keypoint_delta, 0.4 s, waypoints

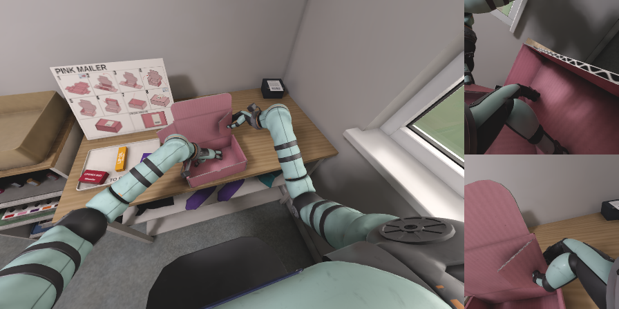R -1 423 458, -83 54 -12, -1 20 98, 10, tips 12 31 101, 17 51 103, 4 56 103. L -83 559 374, -8 97 23, -93 1 -38, 81, tips 13 16 100, 18 -94 102, 4 -94 103. Base. Camera 1369, 3 80 60, 100 -3 0

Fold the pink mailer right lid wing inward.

R492504495491492514506509519t500494503i500501502m500497501 L500512501497500498497501499t508490503i501507502m500500500 B500500500
